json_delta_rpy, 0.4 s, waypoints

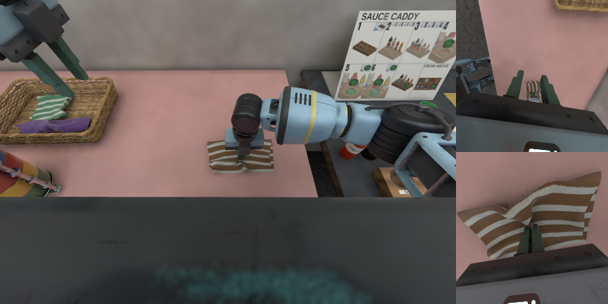R 450 -46 814, 0 0 -100, 2 -100 0, 3. L 417 276 1141, 0 1 -100, 99 -16 0, 35. Base. Head 0 60. Camera 151 0 1353, 50 0 -87, 0 -100 0

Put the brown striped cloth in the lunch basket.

{"right": {"position": {"x": 0.2, "y": -0.9, "z": 19.8}, "rotation": {"roll": 0.0, "pitch": 0.1, "yaw": -0.1}}, "left": {"position": {"x": 0.0, "y": 0.0, "z": 0.3}}, "base": {"forward": -0.1, "left": 0.0, "turn_left": 0.0}}
